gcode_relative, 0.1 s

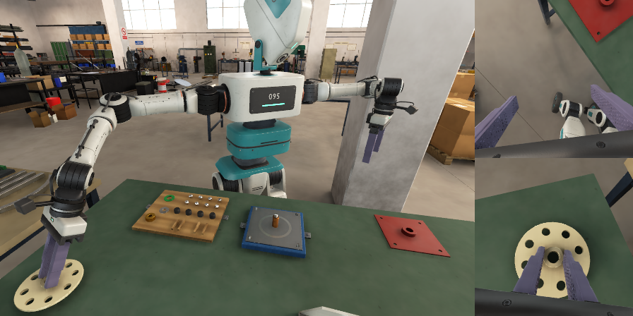R 378 -752 36, 22 -41 -89, -87 -49 0, 33. L 361 340 166, 0 1 -100, 43 -90 -1, 128. Base. Camera 901 -481 539, -83 36 -43, 40 92 1

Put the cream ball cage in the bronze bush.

T1 G91 G1 X1.7 Y24.2 Z2.9 A0.0 B0.0 C0.0 S28.9
